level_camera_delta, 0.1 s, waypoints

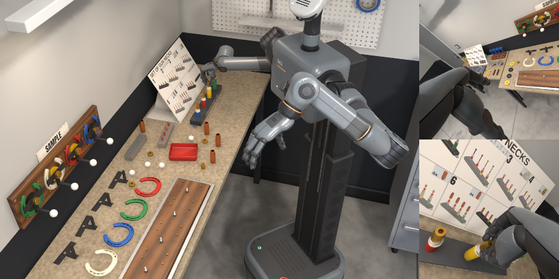R -49 1334 2147, 1 100 3, -81 -1 59, 11, tips 17 32 123, 25 60 125, 6 59 124, -14 43 56. L 130 887 1044, 0 100 0, 90 0 44, 96, tips 17 13 122, 29 -106 123, 6 -107 125, -18 -107 121. Base. Camera 2318, -2 63 78, 100 3 0

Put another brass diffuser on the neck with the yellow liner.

R500501500500500500503t500499500i500502500m500501500r500500500 B500500499
